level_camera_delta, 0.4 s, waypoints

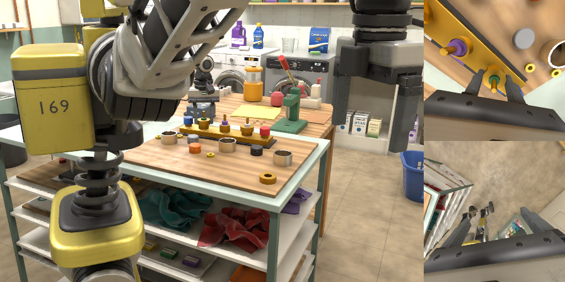R 213 168 511, 0 100 0, 33 0 -95, 110. L -31 414 1363, 0 100 0, -100 0 -7, 46. Base. Camera 482, 0 34 94, 100 0 0

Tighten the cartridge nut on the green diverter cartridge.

R500500500 L500500499500598500490 B500500500
